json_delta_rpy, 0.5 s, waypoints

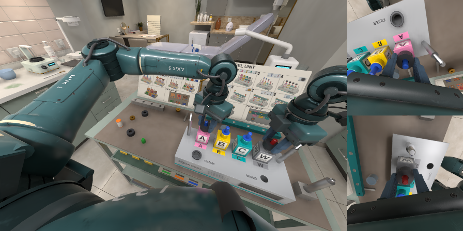R 416 -190 158, 0 0 -100, -93 -36 0, 37. L 419 21 158, 1 0 -100, 52 86 0, 37. Base. Camera 106 29 479, 68 26 -68, 36 -93 0

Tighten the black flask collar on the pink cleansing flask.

{"right": {"position": {"x": -0.1, "y": -0.1, "z": -0.8}, "rotation": {"roll": 0.0, "pitch": 0.1, "yaw": -68.5}, "grip": 0.24}, "left": {"position": {"x": 0.1, "y": 1.1, "z": -1.0}, "rotation": {"roll": 0.3, "pitch": 0.7, "yaw": -68.6}, "grip": 0.24}, "base": {"forward": 0.0, "left": -0.1, "turn_left": 0.0}}
